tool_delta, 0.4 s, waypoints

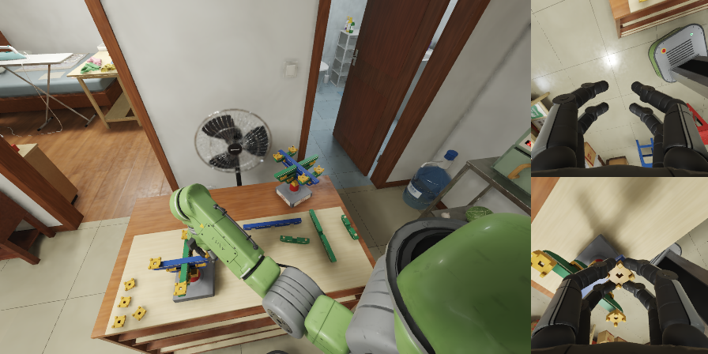R -175 648 314, 0 100 0, 86 0 -51, 8, tips 19 -11 146, 18 13 146, -18 11 146, -18 -13 146. L -575 639 -25, 0 100 0, 99 0 -14, 31, tips 18 24 146, 18 -23 146, -18 -24 147, -18 24 146. Base. Head -25 45. Camera 1684, 0 70 71, 100 0 0

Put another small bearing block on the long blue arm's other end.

R501500503501499500492t499506497i501491497m501491497r501509496 L500500500500500500501i500500500m500500500r500500500 B500500500 E500500
